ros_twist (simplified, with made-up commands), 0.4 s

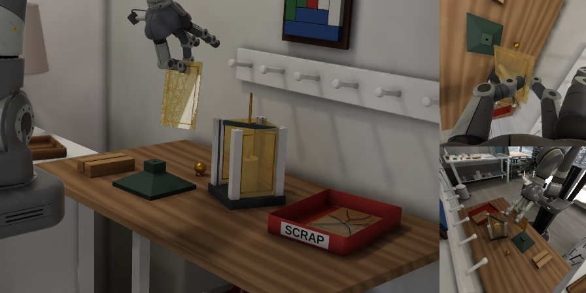R 596 146 302, 39 7 -92, 88 25 40, 0, tips 0 12 164, 30 124 158, 0 27 181, -30 125 157. Camera -472 -1190 561, 65 72 -25, 75 -66 4

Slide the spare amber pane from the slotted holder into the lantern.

twist: {linear: {x: 0.028, y: -0.107, z: 0.051}, angular: {x: 0.00, y: -0.18, z: -0.67}}
gripper: {position: 0.000}
thumb: {thumb_x: 0.000, thumb_y: 0.000, thumb_z: 0.000}
index: {index_x: 0.000, index_y: 0.000, index_z: 0.000}
middle: {middle_x: 0.000, middle_y: 0.000, middle_z: 0.000}
ring: {ring_x: 0.000, ring_y: 0.000, ring_z: 0.000}
